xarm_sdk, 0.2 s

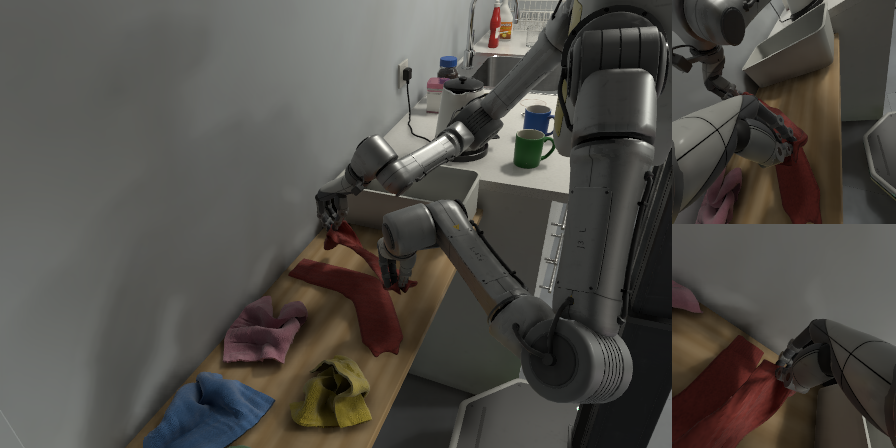R 601 20 112, 0 0 -100, 100 -7 0, 0, tips 19 49 132, 23 62 136, 6 58 134, -11 55 131. L 381 183 113, 0 0 -100, -52 86 0, 0, tips 18 -49 132, 30 -59 136, 6 -58 136, -11 -52 132. Camera 139 1014 818, 35 -77 -54, -92 -38 -6
right.set_servo_cartesian([600.9, 20.3, 111.8, -180.0, 0.1, 86.0])
right.set_gripper_position(0)
right.move_thumb(18.5, 49.0, 131.5)
right.move_index(23.4, 61.9, 135.7)
right.move_middle(6.2, 58.1, 134.3)
right.move_ring(-10.9, 54.8, 131.4)
left.set_servo_cartesian([381.2, 183.1, 113.0, -180.0, -0.2, -148.9])
left.set_gripper_position(0)
left.move_thumb(18.5, -49.2, 132.1)
left.move_index(29.6, -58.6, 136.0)
left.move_middle(6.0, -57.8, 135.7)
left.move_ring(-10.9, -51.8, 131.5)

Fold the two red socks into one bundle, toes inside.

right.set_servo_cartesian([595.8, 37.7, 112.9, -180.0, 0.1, 86.0])
right.move_thumb(20.5, 73.8, 118.5)
right.move_index(21.3, 40.9, 126.6)
right.move_middle(5.9, 50.8, 130.9)
right.move_ring(-11.0, 54.7, 131.4)
left.set_servo_cartesian([376.1, 200.6, 114.2, -180.1, -0.2, -148.9])
left.move_thumb(21.5, -74.8, 118.8)
left.move_index(21.0, -39.1, 127.0)
left.move_middle(5.6, -47.0, 130.4)
left.move_ring(-11.0, -51.7, 131.5)
